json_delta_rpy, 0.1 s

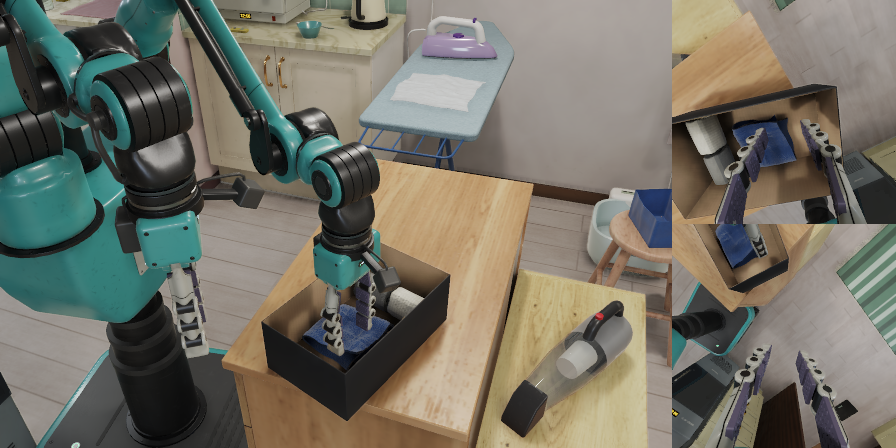R 400 -420 257, 0 0 -100, 43 -90 0, 39. L 531 -238 93, 0 0 -100, -47 -88 0, 50. Camera 670 -848 715, -20 80 -57, 98 22 -4

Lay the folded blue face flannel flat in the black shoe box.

{"left": {"position": {"x": 0.3, "y": 4.7, "z": -1.8}}}
